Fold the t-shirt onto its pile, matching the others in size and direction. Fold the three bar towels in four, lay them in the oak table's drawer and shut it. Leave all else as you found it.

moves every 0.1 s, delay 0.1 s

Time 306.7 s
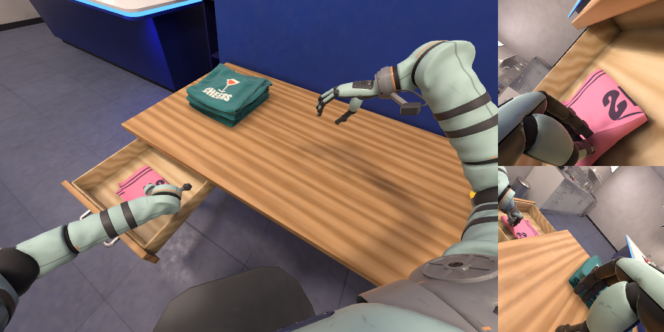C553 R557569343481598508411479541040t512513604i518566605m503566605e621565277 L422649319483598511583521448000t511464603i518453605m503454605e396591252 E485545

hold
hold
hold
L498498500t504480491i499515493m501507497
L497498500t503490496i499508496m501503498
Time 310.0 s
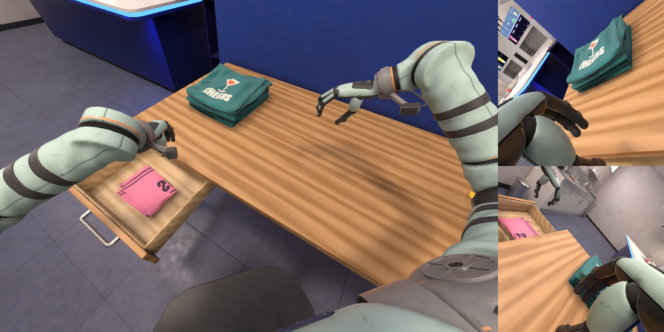C553 R557570343481598508411479541040t512513604i518566605m503566605e621565277 L451584329499599517500517401038t512486604i518435605m503435605e390568262 E485545

L520484513501511499500
L516487510500509499500
L509491506501505500500
L502496501501502500500
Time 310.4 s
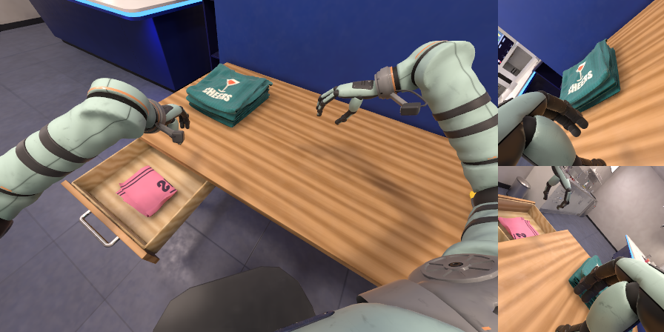C553 R557570343481598508411479541040t512513604i518566605m503566605e621565277 L459579334502598517488517402039t512486604i518434605m503435605e395566267 E485545

hold
L499499498
hold
hold
B500499498
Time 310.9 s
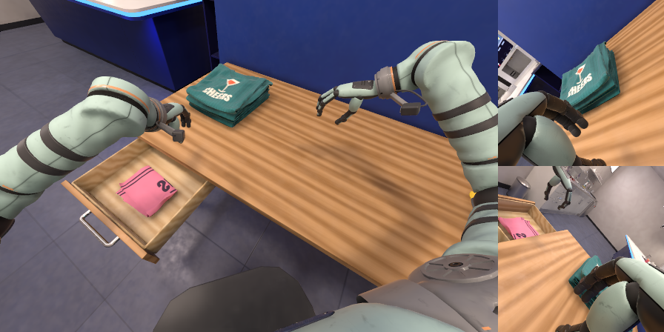C553 R557570343481598508411479541040t512513604i518566605m503566605e621565277 L459579334502598517487518402039t512486604i518434605m503435605e395566267 E485545

B499495490
B498490479
B497484469
B496479459
